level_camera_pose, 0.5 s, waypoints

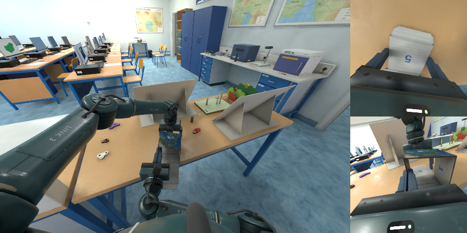R -73 447 335, 3 -1 100, 100 0 -3, 2. L -25 510 478, 0 100 0, 100 0 -5, 99. Base. Camera 522, 0 60 80, 100 0 0
R482612334503499600600500497002 L494628370500600500600500495099 B500500500

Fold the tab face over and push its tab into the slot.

R481614333503500600600499497000 L494629369500600500600500495093
